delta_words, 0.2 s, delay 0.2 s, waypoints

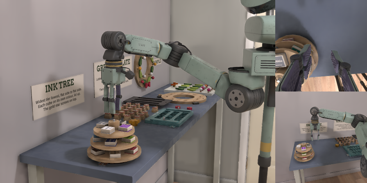R -89 304 1248, -1 100 -1, 51 1 86, 42. Camera 450, 0 19 98, 100 0 0

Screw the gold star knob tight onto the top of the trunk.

R right 30 down 20 away 100 cw 6
